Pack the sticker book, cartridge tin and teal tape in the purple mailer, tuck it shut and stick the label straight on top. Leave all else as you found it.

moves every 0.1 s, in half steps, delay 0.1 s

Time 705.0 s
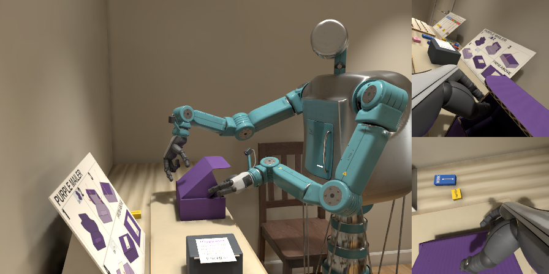C508 R476582563537569437433566533052t515501624i515592625m507544574e539547621 L506590530408535517518500598000t515464625i517450625m506455563e596584491

R510538494
R513528502
R512518505
R510508501
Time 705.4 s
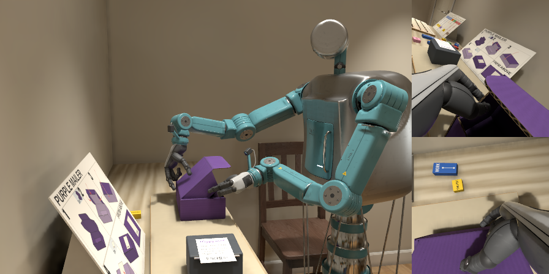C508 R479589561541568439435569532052t515501624i515592625m507544574e540549617 L506590530408535517518500598000t515464625i517450625m506455563e596584491

R505502501
hold
Li501506498
hold
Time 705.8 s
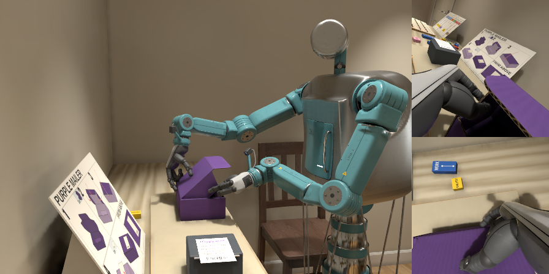C508 R480590561541568439435569532052t516501624i515592625m507544574e540549618 L506590530408535517518500598000t515464625i517450625m506455563e596584491

Rt499500500 Lt500492498i501504499
Lt500497500i500501500
Lt500501500i500499500
Rt498500500 Lt500502500
Lt500502499i500499500
